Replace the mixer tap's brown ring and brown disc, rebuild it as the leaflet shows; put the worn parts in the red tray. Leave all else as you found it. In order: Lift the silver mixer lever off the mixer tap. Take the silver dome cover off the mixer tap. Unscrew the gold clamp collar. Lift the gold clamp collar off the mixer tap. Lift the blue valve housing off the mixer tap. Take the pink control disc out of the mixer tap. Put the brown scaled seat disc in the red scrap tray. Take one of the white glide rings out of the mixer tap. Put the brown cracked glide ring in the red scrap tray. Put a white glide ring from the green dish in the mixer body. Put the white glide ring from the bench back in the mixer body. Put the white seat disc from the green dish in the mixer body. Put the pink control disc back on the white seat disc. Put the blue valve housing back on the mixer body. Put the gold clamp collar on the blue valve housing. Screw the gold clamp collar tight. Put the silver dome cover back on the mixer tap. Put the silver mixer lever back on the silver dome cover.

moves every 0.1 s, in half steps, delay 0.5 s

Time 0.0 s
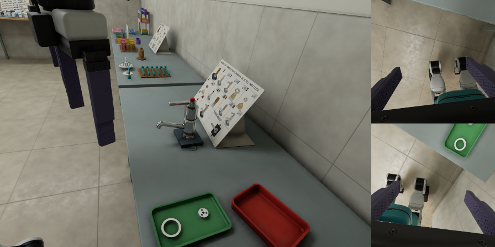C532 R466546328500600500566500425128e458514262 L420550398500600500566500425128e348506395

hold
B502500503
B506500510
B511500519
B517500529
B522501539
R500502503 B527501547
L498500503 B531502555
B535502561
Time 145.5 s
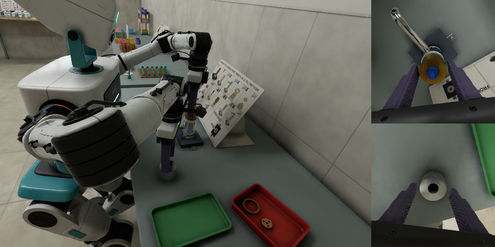C532 R499613377500600500485500401067e480538304 L518593432500600500517500599057e487542499

L500500500500384500500
L500500500500384500500
L498500499500384500500
L500500500500384500500
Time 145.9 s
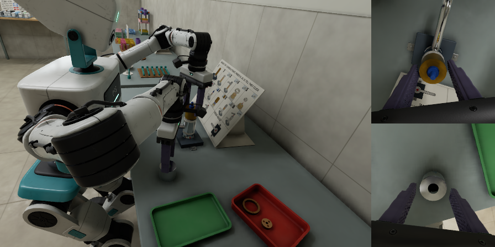C532 R499613377500600500485500401067e480538304 L518593432500600500426500568057e484536498

L500500500500384500500e484472491
L500500500500382500500
L498500499500382500500e481470486
L500500500499384502500
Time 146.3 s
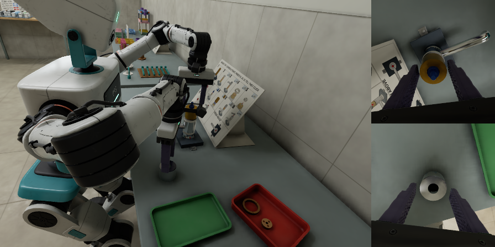C532 R500613377500600500485500401067e480538304 L518593432500600500401500485057e481531498

L500498500500384500500e479470485
L500500500500384500500
L500500500500384500500e477470481
L500500500500384500500e482478484
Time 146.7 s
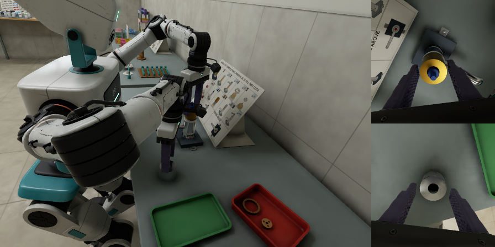C532 R499613377500600500485500401067e480538304 L518593432500600500450500413057e478526496

L501498498498384499500e494492495
L501500498498384499500e502502504
L500500500500382500500
L499500502500382500500
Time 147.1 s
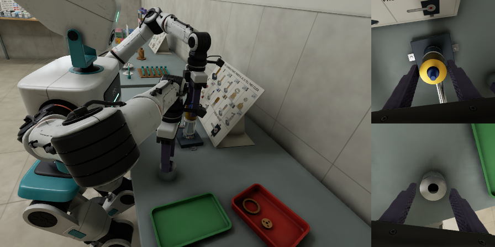C532 R499613377500600500485500401067e480538304 L518593432500600500536500407057e474520492

L500500500500388500500
L500500500500414500500e481478479
L502500501500444500500
L500500500498472499500
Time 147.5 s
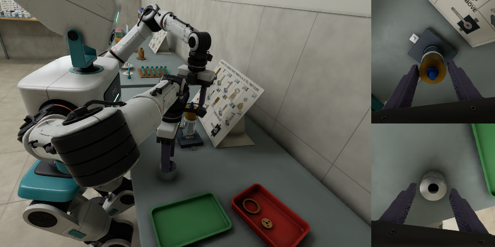C532 R500613377500600500485500401067e480538304 L518593432500600500595500469057e472517491

hold
L500500500500500500500
hold
L500500500500500500460
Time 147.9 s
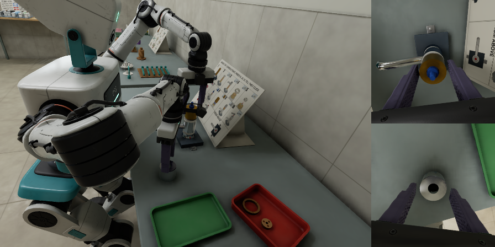C532 R500613377500600500485500401067e480538304 L518593432500600500591500541057e468513486

L500500500500500500460
L500500500500500500460
L500500500500500500460
L500500500500504500490
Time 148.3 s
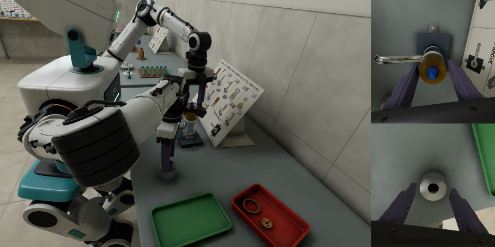C532 R499613377500600500485500401067e480538304 L518593432500600500587500548057e467512486

L500500500500520500490
L500500500500542500490
L500500500500576500500
L500500500500604500500
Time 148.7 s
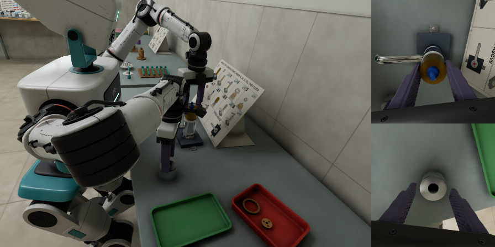C532 R499613377500600500485500401067e480538304 L518593432500600500587500549048e467512486

L500500500500614500500
L500500500500616500500
R500508500 L500500500500616500500
R500518500 L500500500500616500500e520532517
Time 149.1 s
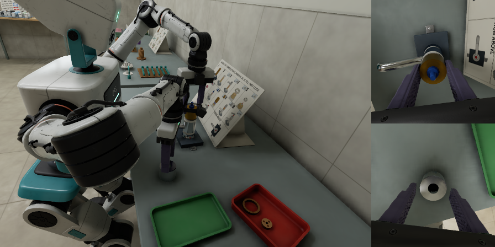C532 R499613377500600500485500401067e480538304 L518593432500600500597500526048e469513487

R500534500 L500500500500616500500
R500542500 L500500500500616500500e518528513
R500536500 L500500500500618500500
R500524500 L500500500500618500500e514524508
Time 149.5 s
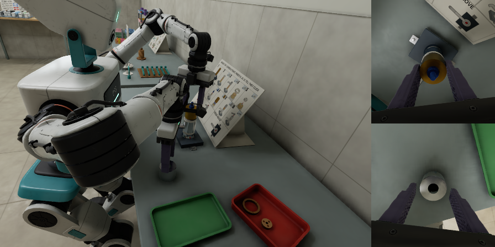C532 R500613377500600500485500401067e480538304 L518593432500600500582500443048e475521493

R500512500 L500500500500616500500e508514503
L500500500500616500500
L500500500500616500500e514522505
L500500500500616500500
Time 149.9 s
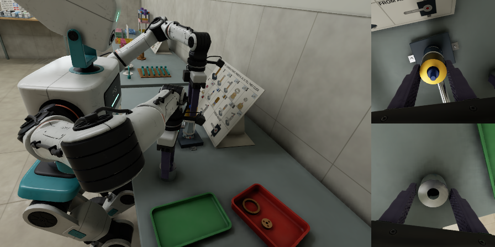C532 R500621376500600500485500401067e481540304 L518593432500600500507500400048e479528496

L500500500500618500500e513524502
L500500500500618500500
L500500500500616500500e512522501
L500500500500616500500
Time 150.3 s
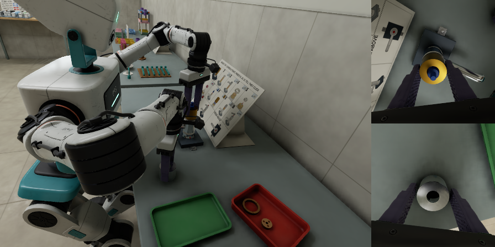C532 R500623376500600500485500401067e482542304 L518593432500600500427500432048e482533498

L500500500500618500500e510520500
L502500501500618500500
L502500501500616500500
L502500501500616500500e506512499
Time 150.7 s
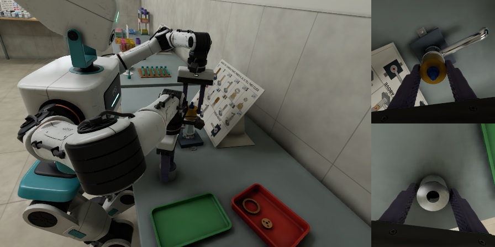C532 R500623376500600500485500401067e482542304 L518593432500600500401500514048e485538499

L502500501501616498500e501502498
L502500501500612500500e496492499
L502500501500590500500
L502500501500560500500e499498502
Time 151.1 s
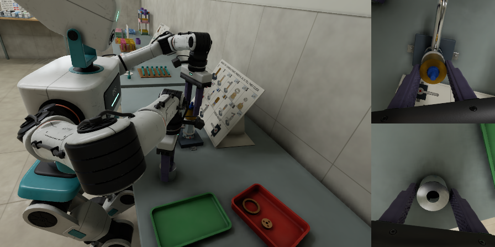C532 R500623376500600500485500401067e482542304 L518593432500600500449500586048e487543499

L499500502500532500500
hold
hold
R499500502500500500460 L499500502500500500511
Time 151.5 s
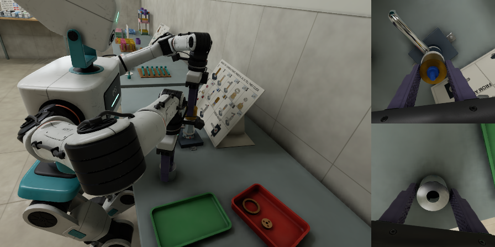C532 R500623376500600500485500401067e482542304 L518594432500600500522500597048e488544498

R499500502500500500460
R500500500500500500460
R500500500
R500500500500500500460
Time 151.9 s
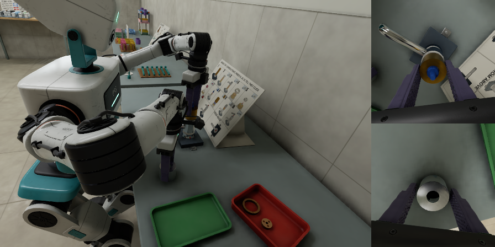C532 R500623377500600500485500401067e482542304 L518593432500600500548500588048e488544498

R500500500500500500490
R500500500500500500490 L500498500
R500500500500500500490 L500486500
L500468500
L500444500e488462486
L499424502500500500485e477444484
L497424510500492500500e474446488
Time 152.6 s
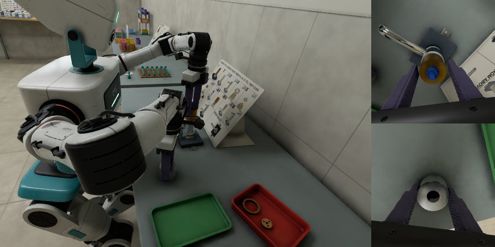C532 R500623377500600500485500401056e482542304 L518593432500600500548500588059e488544499

R500498500 L495436524500478500500e469450502
R500486500 L492464541499452502500e466464522
R500470503 L488490553500430503500e469484539
R505444516498496499500 L489506556500420503500e471494546
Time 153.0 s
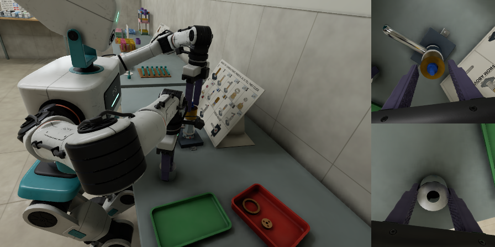C532 R500623377500600500485500401056e482542304 L518589432500600500548500588059e486540497

R512422531500492500500 L488512553500416503500e471496546
R517412552500486500500 L490514552499416502500e470498545
R523412571500482500500 L489516549499416502500e468502544
R526412580500480500500 L490518552499414502500e467502542
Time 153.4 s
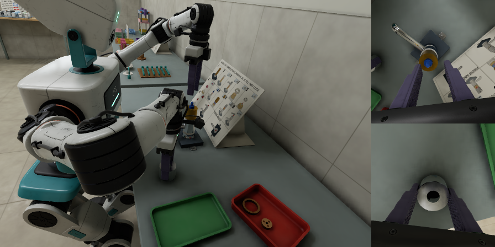C532 R499622376500600500485500401056e482541304 L517573437500600500531501595044e480529498

R527412582500480500500 L491522550498414503500e465502541
R527412582500480500500 L490522547498416503500
R528416584501480498500 L490522547499416502500
R530430591501480498500e506476604 L489524549498414499500e459508539
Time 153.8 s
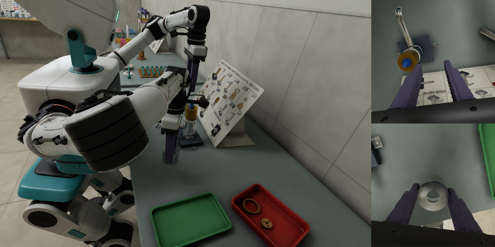C532 R502606383500600500491500400056e482534311 L515575449499600498468501595044e473529509

R531446600501480498500e504484614 L489524549497414500500e457506538
R533470598501484498500e505500612 L489524549497416500500e460508535
R531492590501488498500e503510601 L490524547497416500500e464514533
R525502565 L491524546498414499500e466520532
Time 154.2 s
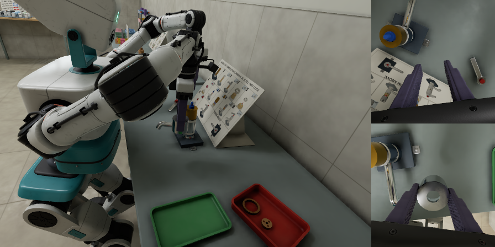C532 R508586401499600500507500400056e487526330 L512580460499600496417501556044e465530518

R516504539500498497500 L490524547500414500500
R508504516 L490522547500416500500
R503502502501500498500 L490524547498416499500
L489524546500414497500e465514521
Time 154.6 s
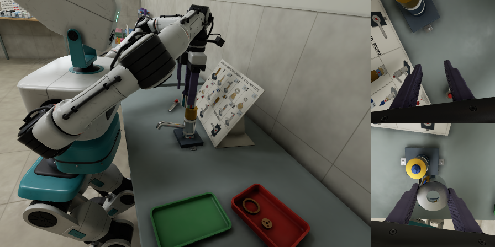C532 R514574422499600500521500402056e488524354 L510585471502600494400502494044e456532527

R501500498 L490524547501414498500e467510518
L490522547501416498500e474520518
L490524547501416498500
L490526547501414498500e487532518
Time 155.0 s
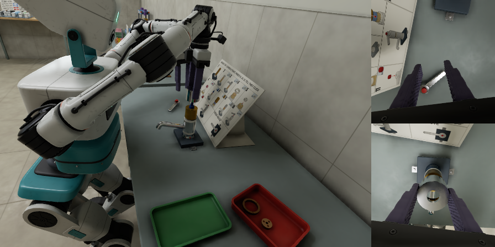C532 R518574432499600499524500403056e488526366 L508591482506600496425502434044e449536534

L490528545501414498500
L491532543501414498500
R500500500 L491538540501416498500
L491548540501424498500
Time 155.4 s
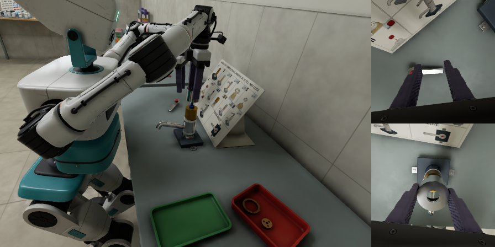C532 R518575432500600500524500403056e488526365 L506596492510600501480502402044e442540539

L491556540501434498500
L494550528500460500500
L498536513500486500500
L499518504
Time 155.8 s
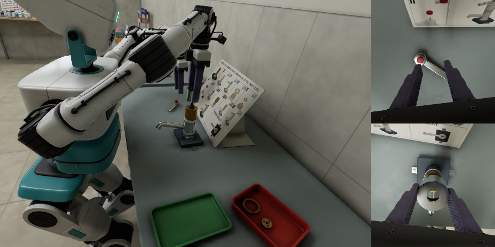C532 R518575432500600500524500403056e488526365 L504601501509599507537503407044e439546542

hold
L500500500
hold
R500502500
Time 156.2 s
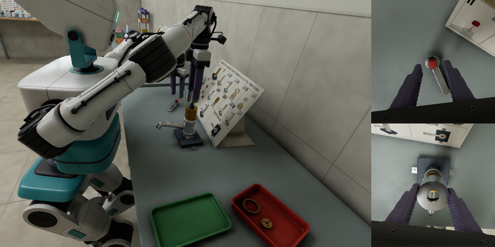C532 R518575432500600500524500403056e488526365 L502613510505599511580503441044e437552545

R500512500 L500502500
R500524500 L500506500e503512502
R500534500 L500512500e506516502
R500542500 L499520502e504514501
R500540500 L500524500
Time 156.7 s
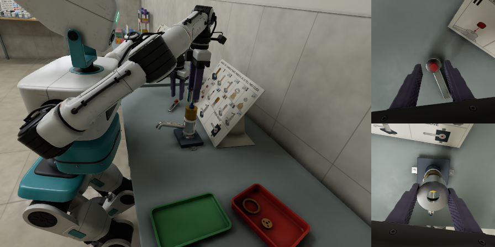C532 R518575432500600500524500403056e488526365 L502616511505599511581503441044e437553545

R500536500 L500528500
R500538500 L500526500
R500544500 L500522500
R500540500 L500514500
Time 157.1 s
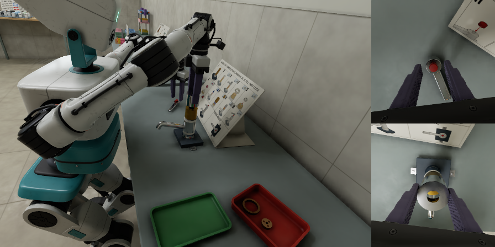C532 R518581432500600500524500403056e490527364 L502618511505599511581503441044e437555545

R500530500 L500508500
R500524500e502502497 L500504500
R500528500 L500502500502500501500
R500528500
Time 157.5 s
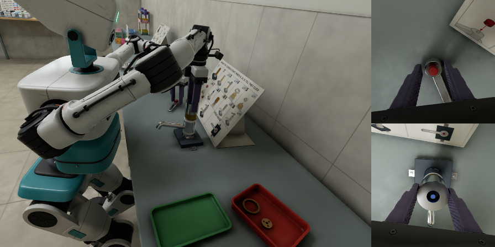C532 R518590432500600500524500403056e492530362 L502623511505599511581503441044e437558546

hold
hold
R500522500
hold
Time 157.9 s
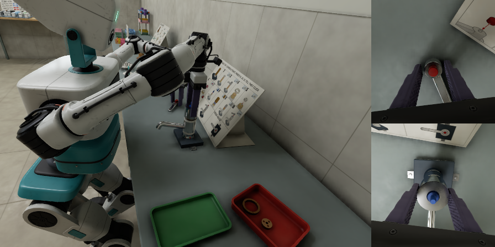C532 R518594432500600501524501403056e494532361 L502625511505599511581503441044e437558546

hold
L504500501
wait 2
L502502501
hold
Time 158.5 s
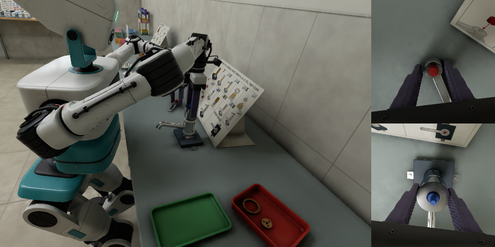C532 R518594432501600500524500403056e494532361 L502625511505599512581503441044e438558546

hold
R500508500
R500496500
R500494500
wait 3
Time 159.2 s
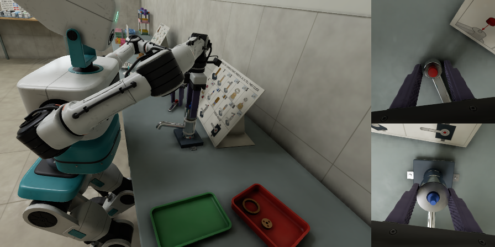C532 R518594432501600500524500403056e494532361 L502625511505599512581503441044e438558546

R500500500500500500500
hold
hold
hold
R500500500500500500511 L500502500500500500460
